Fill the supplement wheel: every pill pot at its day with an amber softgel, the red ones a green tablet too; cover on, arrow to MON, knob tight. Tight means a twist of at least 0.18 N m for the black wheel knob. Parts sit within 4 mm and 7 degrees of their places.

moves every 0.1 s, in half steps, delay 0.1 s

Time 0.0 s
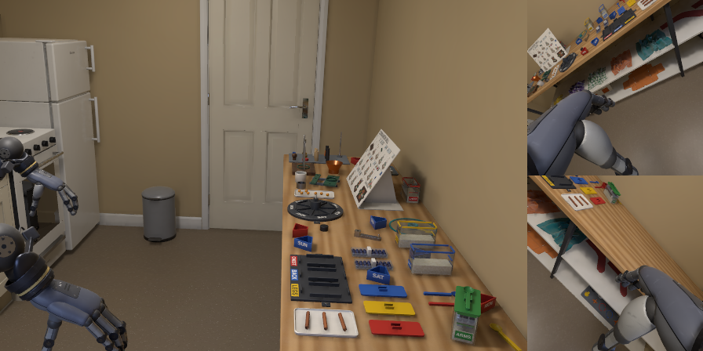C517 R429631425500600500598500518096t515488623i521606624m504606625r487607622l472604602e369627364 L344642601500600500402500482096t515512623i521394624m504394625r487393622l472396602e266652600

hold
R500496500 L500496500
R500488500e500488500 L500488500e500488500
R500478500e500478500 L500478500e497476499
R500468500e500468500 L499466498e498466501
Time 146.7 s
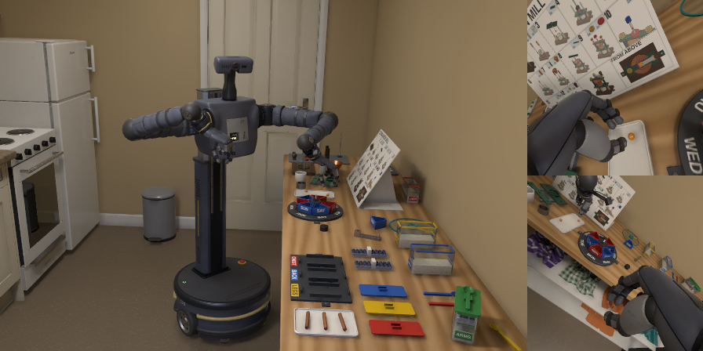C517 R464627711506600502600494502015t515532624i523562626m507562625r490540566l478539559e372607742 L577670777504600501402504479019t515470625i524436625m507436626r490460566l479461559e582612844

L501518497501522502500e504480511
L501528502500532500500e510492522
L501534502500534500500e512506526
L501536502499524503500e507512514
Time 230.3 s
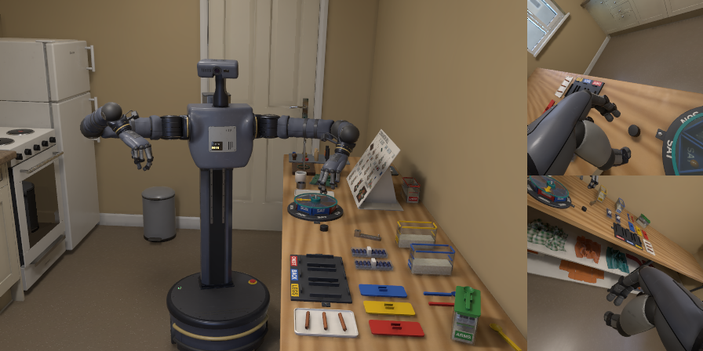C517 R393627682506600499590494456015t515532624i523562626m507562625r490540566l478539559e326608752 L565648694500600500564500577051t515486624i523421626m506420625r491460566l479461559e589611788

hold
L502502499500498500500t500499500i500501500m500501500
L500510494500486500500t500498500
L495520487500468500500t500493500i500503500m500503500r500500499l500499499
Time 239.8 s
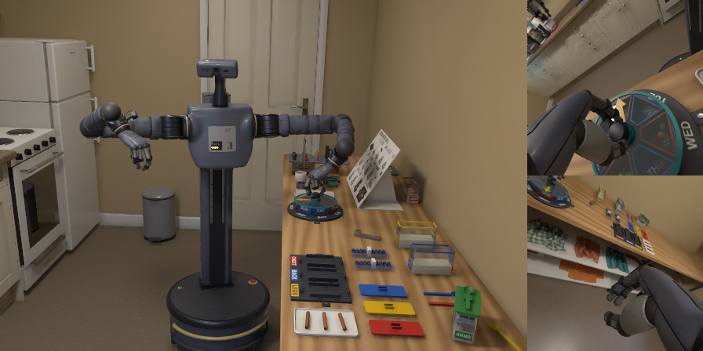C517 R393627682506600499589494456015t515532624i523562626m507562625r490540566l478539559e326608752 L559666732500600500600500505024t515474624i523436625m506435624r490457556l478458551e592608808

L501502497500606500500e480476401
L499502498500606500500
L499502498500606500500e474482418
L499502498502606499500e471476430
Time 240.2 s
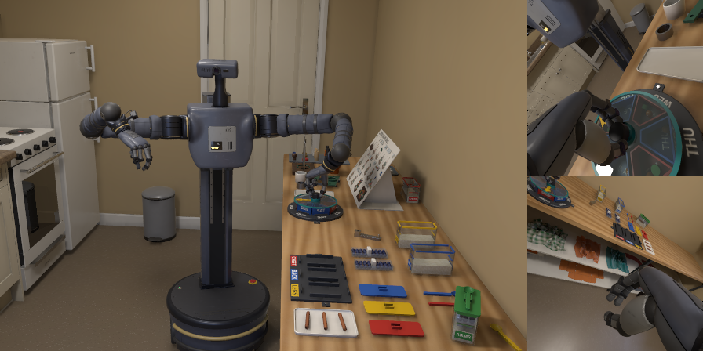C517 R393627682506600499589494456015t515532624i523562626m507562625r490540566l478539559e326608752 L559666732500600499574500433024t515474624i523436625m506435624r490457556l478458551e588604789

L499502498502606499500
L499502498502596499500
L499502498502578499500e486490473
L499502498500552500500
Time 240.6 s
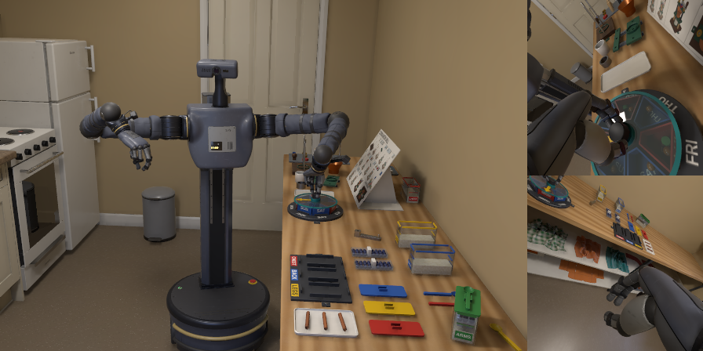C517 R393627682506600499589494456015t515532624i523562626m507562625r490540566l478539559e326608752 L559666732500600500510500401024t515474624i523435625m506435624r490457556l478458551e583600777

hold
L498502501500506500500
hold
Lm501504499
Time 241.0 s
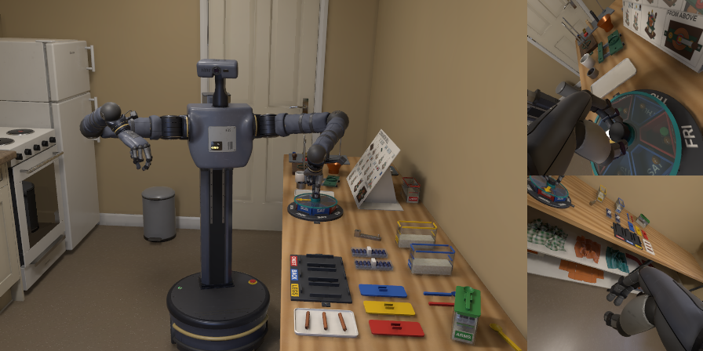C517 R393627682506600499589494456015t515532624i523562626m507562625r490540566l478539559e326608752 L559666732500600500494500400024t515474624i523435625m506435624r490457556l478458551e582599775

L500500500
hold
hold
hold
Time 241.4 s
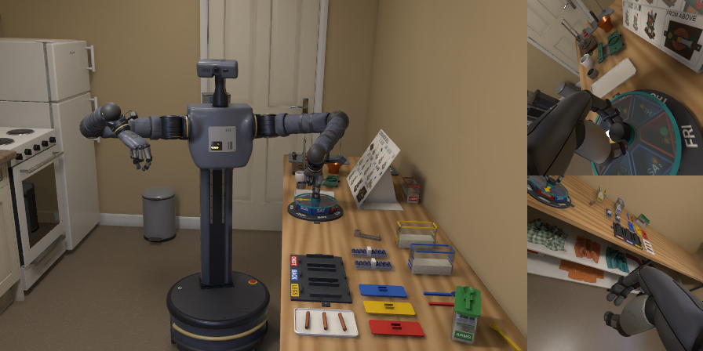C517 R393627682506600499589494456015t515532624i523562626m507562625r490540566l478539559e326608752 L559666732500600500494500400024t515474624i523435625m507435625r490457556l478458551e582599775

L498502501500498500500t500493499i499505499m500502500
L497502499500494500500t500499500i500501500m500501500
L499502498500492500500t500501500i500499500m500499500
L500502500500486500500t500502500i500498500m500497500
L500502500500468500500t500502500i500498500
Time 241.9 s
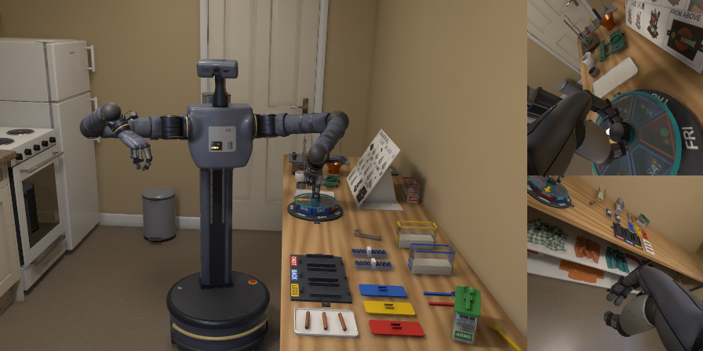C517 R393627682506600499589494456015t515532624i523562626m507562625r490540566l478539559e326608752 L559666732500600500498500400027t515475624i524434625m507434625r490457556l478458551e582599775

L500500500500448500500
L500500500500426500500e512504527
L500500500500408500500t500499500
L500498500500400500500
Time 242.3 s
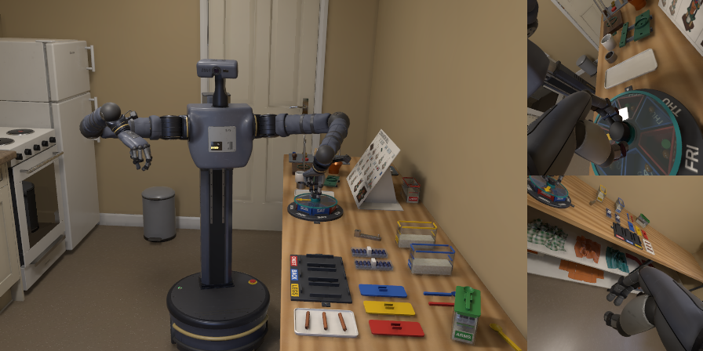C517 R393627682506600499589494456015t515532624i523562626m507562625r490540566l478539559e326608752 L559667732500600500534500406031t515477624i524432625m507431625r490457556l478458551e584601779

L501498502500398500500e525512567
L501500502498398501500i500498500m500498500r500502502l500501501
L501500502498398501500r500502503
L501500502500396500500r500502503l500501501
